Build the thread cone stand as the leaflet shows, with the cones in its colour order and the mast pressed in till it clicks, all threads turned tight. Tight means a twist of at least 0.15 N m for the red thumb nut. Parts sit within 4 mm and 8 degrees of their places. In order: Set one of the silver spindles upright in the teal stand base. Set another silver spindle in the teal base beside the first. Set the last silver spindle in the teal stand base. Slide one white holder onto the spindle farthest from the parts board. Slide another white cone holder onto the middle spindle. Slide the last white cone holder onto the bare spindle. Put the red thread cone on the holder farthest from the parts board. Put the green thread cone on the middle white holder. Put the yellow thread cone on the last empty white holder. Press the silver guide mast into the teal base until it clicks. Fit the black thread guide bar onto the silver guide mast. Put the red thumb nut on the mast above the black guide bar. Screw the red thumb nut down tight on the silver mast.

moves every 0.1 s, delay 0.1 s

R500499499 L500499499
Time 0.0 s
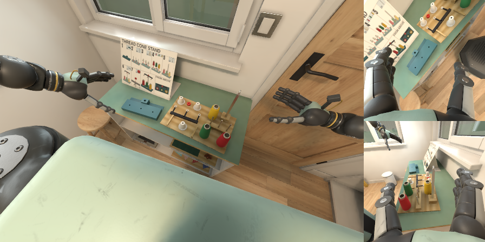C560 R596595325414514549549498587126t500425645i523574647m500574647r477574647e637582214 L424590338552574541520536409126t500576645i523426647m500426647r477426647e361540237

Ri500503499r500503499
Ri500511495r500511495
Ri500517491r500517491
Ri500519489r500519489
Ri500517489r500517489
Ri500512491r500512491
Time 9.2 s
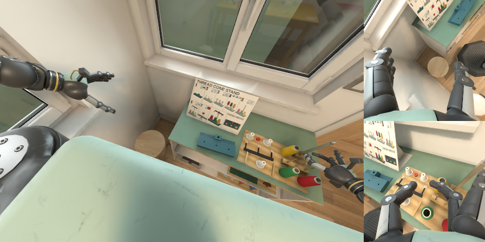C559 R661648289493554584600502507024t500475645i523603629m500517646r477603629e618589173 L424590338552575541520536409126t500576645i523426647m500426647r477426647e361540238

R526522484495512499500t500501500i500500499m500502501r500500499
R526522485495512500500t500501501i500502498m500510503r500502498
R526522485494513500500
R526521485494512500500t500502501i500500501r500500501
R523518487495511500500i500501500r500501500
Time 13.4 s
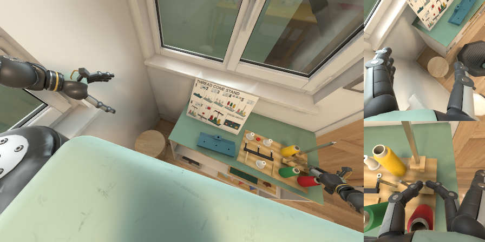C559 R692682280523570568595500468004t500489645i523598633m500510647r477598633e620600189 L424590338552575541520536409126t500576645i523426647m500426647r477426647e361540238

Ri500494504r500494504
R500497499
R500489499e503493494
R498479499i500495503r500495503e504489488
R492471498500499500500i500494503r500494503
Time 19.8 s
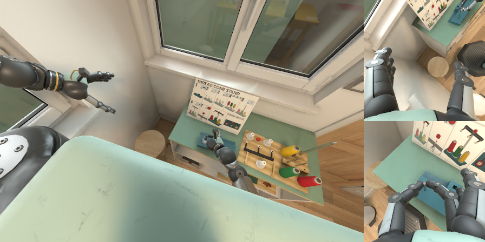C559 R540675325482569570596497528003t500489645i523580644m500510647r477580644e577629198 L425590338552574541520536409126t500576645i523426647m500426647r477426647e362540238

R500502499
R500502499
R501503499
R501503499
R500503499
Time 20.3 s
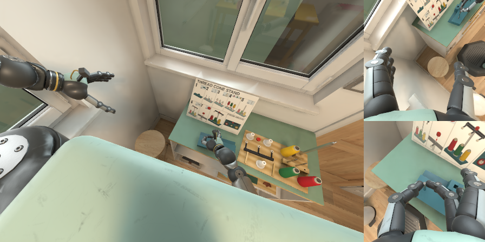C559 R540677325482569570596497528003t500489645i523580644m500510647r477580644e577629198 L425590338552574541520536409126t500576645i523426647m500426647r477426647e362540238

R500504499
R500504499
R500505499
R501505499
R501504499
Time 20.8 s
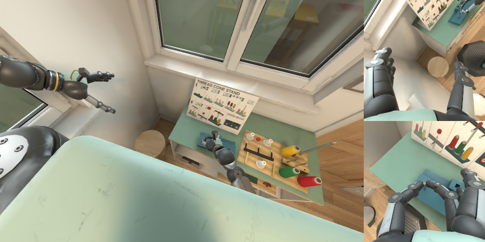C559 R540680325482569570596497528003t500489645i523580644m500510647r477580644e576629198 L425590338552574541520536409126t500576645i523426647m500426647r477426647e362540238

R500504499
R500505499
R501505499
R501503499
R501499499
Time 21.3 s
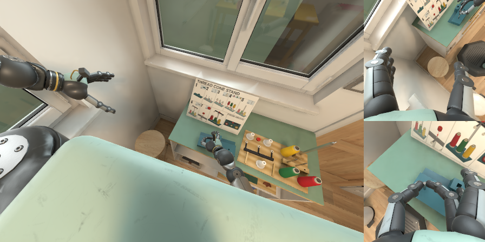C559 R540682325482569570596497528003t500489645i523580644m500510647r477580644e576629199 L425590338552574541520536409126t500576645i523426647m500426647r477426647e362540238

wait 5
Rt500504499m500493498
Rt500501499m500498499
Rt500499500m500501500
R501498498
R502492494t500499500m500501500
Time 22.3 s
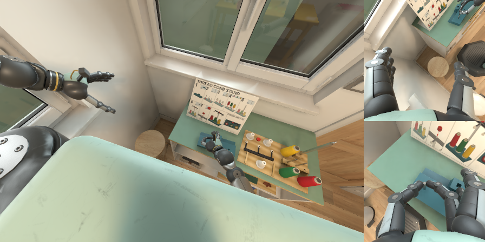C559 R540682325482569570596497528005t500488645i523580644m500511647r477580644e576629198 L425590338552574541520536409126t500576645i523426647m500426647r477426647e362540238

R506486490t500499500
R516484486t500496500m500503500
R527483485499500500500t500493500i500508496m500506500r500508496
R537483485t500493500i500515491r500515491
R545484486499500500500i500515491r500515491
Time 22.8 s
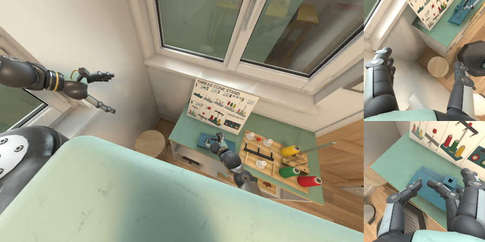C559 R547675320482569570596497528011t500485645i523581643m500514647r477581643e581626193 L425590338553574541520536409126t500576645i523426647m500426647r477426647e362540238

R549486486i500512492r500512492e538481490
R549487485499499500500i500508494r500508494
R550488485498499500500i500507495r500507495
R550491485i500505496r500505496
R550494485499500500500
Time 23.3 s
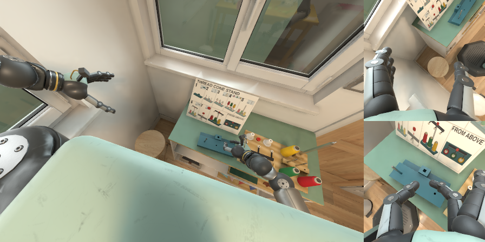C559 R573668312482571568596497528020t500480645i523599632m500518647r477599632e600616187 L425590338553574541520536409126t500576645i523426647m500426647r477426647e362540238

R551495485498500500500
R549497485i500502498r500502498
R551498485499500500500i500503498r500503498
R551499485499500500500
R550499485499500500500i500504497r500504497e518477496
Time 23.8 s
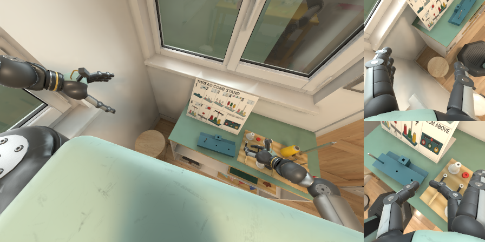C559 R601666304482573566596498528020t500480645i523599632m500518647r477599632e613602182 L425590338552574541520536409126t500576645i523426647m500426647r477426647e361540238

R549500485498500499500i500502498r500502498
R550500485
R550500485499500500500
R551499485499500500500i500502498r500502498
R550499485498500500500i500503497r500503497
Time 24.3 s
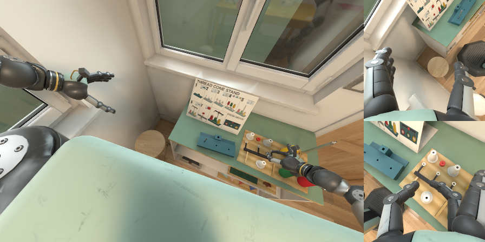C559 R631666296482574564596499529020t500480645i523600631m500518647r477600631e623590181 L425590338552574541520536409126t500576645i523426647m500426647r477426647e361540238

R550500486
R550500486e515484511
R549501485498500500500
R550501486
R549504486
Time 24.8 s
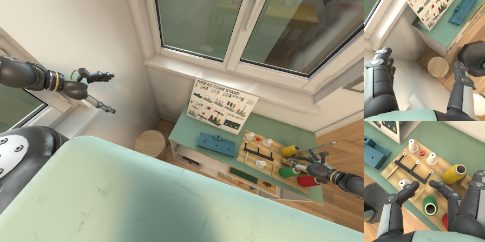C559 R656666289482576563596500529020t500480645i523600631m500518647r477600631e629584186 L424590338552575541520536409126t500576645i523426647m500426647r477426647e361540238

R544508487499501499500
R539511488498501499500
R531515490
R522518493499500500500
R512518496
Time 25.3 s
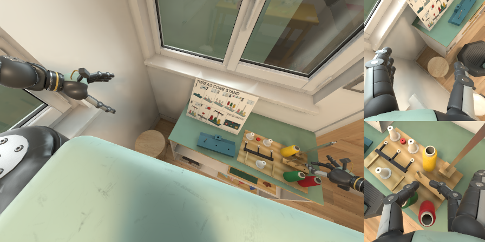C559 R679671282483577561596499528020t500480645i523600631m500518647r477600631e635582201 L424590338552575541520536409126t500576645i523426647m500426647r477426647e361540238

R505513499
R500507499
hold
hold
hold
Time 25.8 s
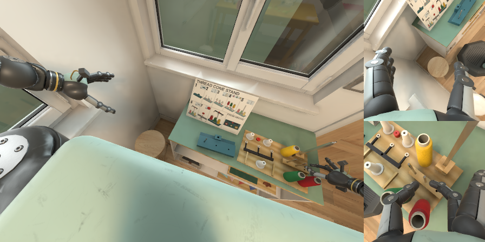C559 R683677281482578561596500528020t500480645i523600631m500518647r477600631e635584209 L424590338552575541520536409126t500576645i523426647m500426647r477426647e361540238

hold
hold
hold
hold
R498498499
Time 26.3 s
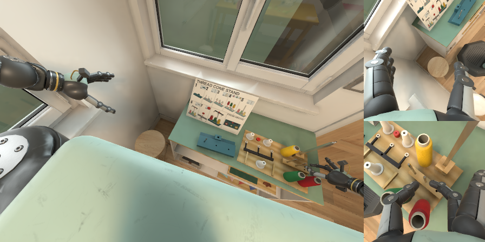C559 R683677281483578561596500528020t500480645i523600631m500518647r477600631e635584209 L424590338552575541520536409126t500576645i523426647m500426647r477426647e361540238

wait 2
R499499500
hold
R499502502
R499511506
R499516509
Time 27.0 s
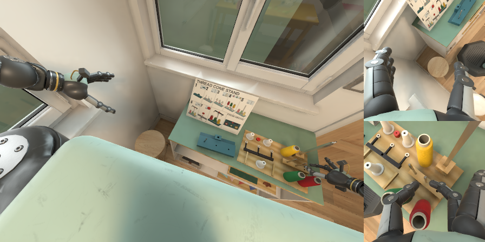C559 R683678281483578561596500528020t500480645i523600631m500518647r477600631e635585209 L424590338552575541520536409126t500576645i523426647m500426647r477426647e361540238

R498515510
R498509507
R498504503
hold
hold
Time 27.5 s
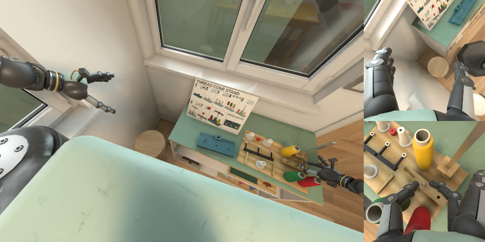C560 R682684285483578561596500528020t500480645i523600631m500518647r477600631e634588219 L424590338552575541520536409126t500576645i523426647m500426647r477426647e361540237

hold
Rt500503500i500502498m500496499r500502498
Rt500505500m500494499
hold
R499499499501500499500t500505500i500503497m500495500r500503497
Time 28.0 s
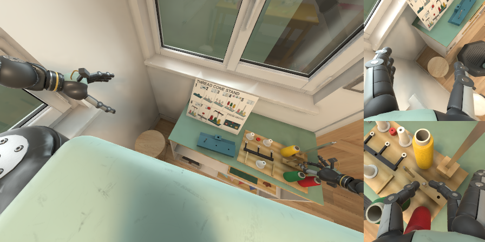C559 R682684285483578561596500528016t500482645i523600632m500515647r477600632e634588219 L424590338552575541520536409126t500576645i523426647m500426647r477426647e361540238

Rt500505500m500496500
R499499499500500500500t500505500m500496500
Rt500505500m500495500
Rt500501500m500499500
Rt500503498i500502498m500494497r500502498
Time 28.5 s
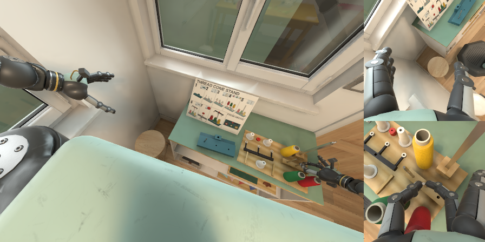C559 R682684285483577561596499528005t500488645i523599632m500510647r477599632e634588218 L424590338552575541520536409126t500576645i523426647m500426647r477426647e361540238

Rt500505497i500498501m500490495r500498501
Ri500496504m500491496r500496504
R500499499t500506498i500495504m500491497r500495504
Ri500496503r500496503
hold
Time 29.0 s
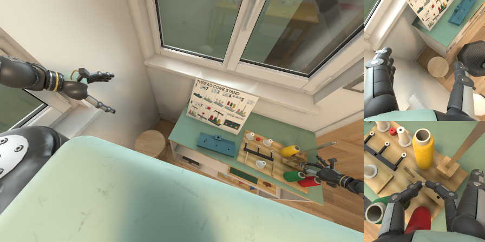C559 R682684285483578561596499528004t500488645i523594636m500509646r477594636e634588218 L424590338552575541520536409126t500576645i523426647m500426647r477426647e361540238

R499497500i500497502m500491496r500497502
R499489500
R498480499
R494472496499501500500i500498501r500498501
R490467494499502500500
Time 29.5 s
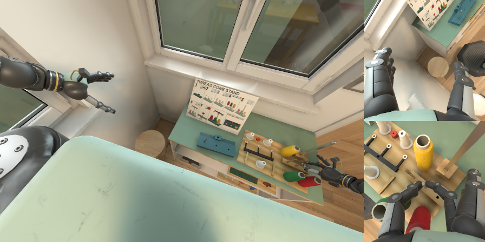C560 R682680285483578561596499528003t500488645i523590639m500509646r477590639e634587213 L424590338552575541520536409126t500576645i523426647m500426647r477426647e361540237

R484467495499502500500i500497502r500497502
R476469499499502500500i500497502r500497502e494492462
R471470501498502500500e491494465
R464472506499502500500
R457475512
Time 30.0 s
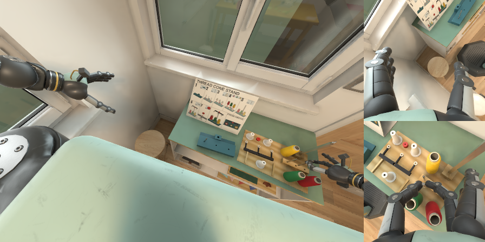C559 R671664285486580559597500524003t500488645i523586641m500509646r477586641e633581192 L424590338552575541520536409126t500576645i523426647m500426647r477426647e361540238

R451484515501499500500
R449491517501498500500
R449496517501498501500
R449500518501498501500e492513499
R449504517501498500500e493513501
